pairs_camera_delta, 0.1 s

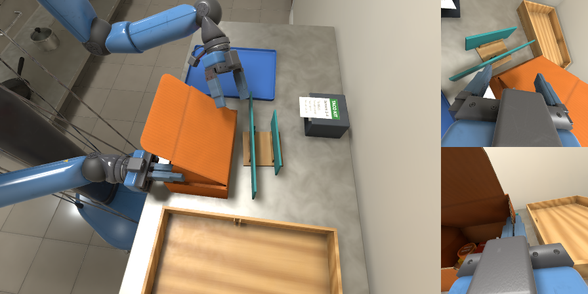R -99 65 566, 98 6 -17, -13 88 -46, 6. L 34 -132 637, 30 93 20, -65 35 -67, 94. Base. Camera 1511, -4 -46 -88

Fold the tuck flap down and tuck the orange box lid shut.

R: position x=+0 y=+0 z=+0 rotation rx=+0.1 ry=+0.2 rz=+0.0 grip=-3 | L: position x=+3 y=+36 z=-7 rotation rx=-4.7 ry=-5.6 rz=+15.0 | base forward=+0 left=+0 turn_left=+0.0
